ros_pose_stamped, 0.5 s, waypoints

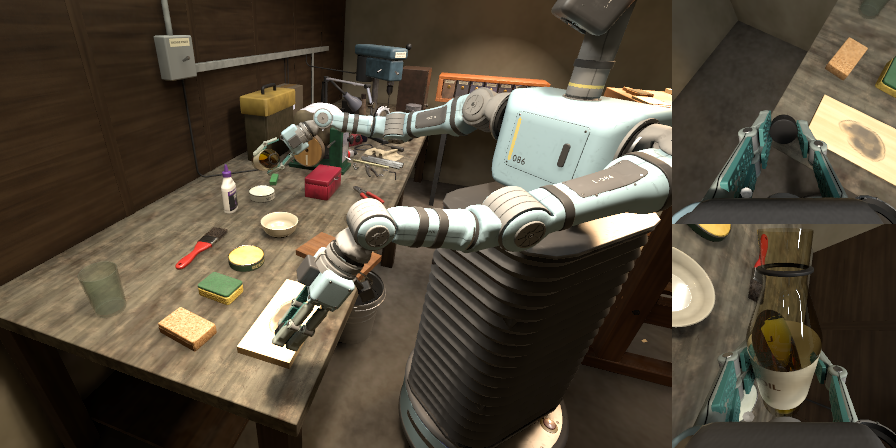R 500 -644 208, 81 -16 -56, 50 -30 81, 62. L 664 32 162, 52 -15 -84, -28 -96 0, 32. Camera 801 452 614, -40 -77 -49, -90 44 3
right_pose: {position: {x: 0.4996, y: -0.6440, z: 0.2085}, orientation: {x: 0.735, y: 0.491, z: 0.333, w: 0.329}}
right_gripper: {position: 0.0623}
left_pose: {position: {x: 0.6637, y: 0.0318, z: 0.1617}, orientation: {x: 0.949, y: -0.136, z: 0.282, w: 0.040}}
left_gripper: {position: 0.0316}

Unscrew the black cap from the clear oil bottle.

right_pose: {position: {x: 0.4988, y: -0.6438, z: 0.1455}, orientation: {x: 0.734, y: 0.491, z: 0.332, w: 0.330}}
right_gripper: {position: 0.0525}
left_pose: {position: {x: 0.6634, y: 0.0319, z: 0.0981}, orientation: {x: 0.949, y: -0.136, z: 0.282, w: 0.040}}
left_gripper: {position: 0.0003}
